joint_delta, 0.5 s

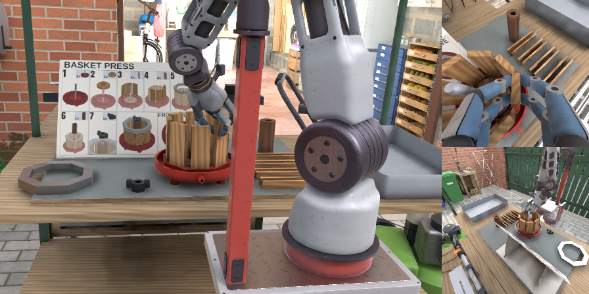R joints -41 12 132 -57 48 -143, 688 144 167, 46 -43 -78, -67 -74 1, 7, tips 19 -10 146, 18 13 146, -18 11 146, -18 -12 145. Torso joints 404. Base. Camera -410 334 472, 94 -16 -31, -16 -99 5

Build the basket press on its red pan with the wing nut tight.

R481520509468509551493t500530481i500458471m500460472r500537476 B500500500
